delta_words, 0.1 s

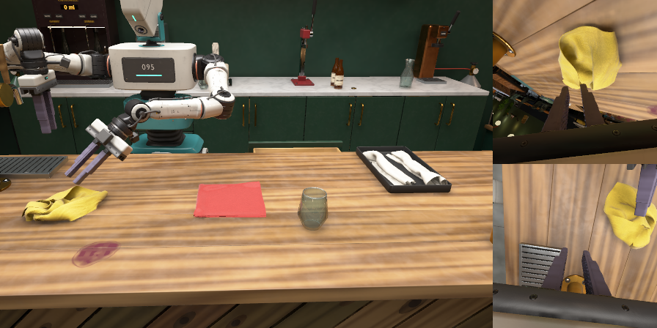R -609 352 1070, 0 100 0, 5 0 -100, 29. L -486 450 925, -64 62 -44, 76 51 -39, 22. Base. Camera 1463, 0 40 91, 100 -1 0

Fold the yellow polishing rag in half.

R right 0 L left 6 down 8 near 5 tipleft 1 B500500500
